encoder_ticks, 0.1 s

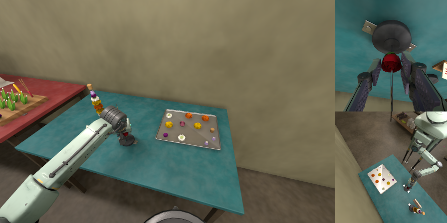R joints -97 81 83 121 -64 -80 -47, 667 301 77, 46 20 -87, -41 91 0, 34. Torso joints 618. Base. Head 8 39. Camera 241 11 599, 77 10 -63, 13 -99 0
942,2968,2989,3427,1317,1136,1515,34,618,0,0,2048,2135,2495

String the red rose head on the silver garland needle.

935,2949,3019,3430,1348,1151,1513,33,618,0,0,2048,2136,2494
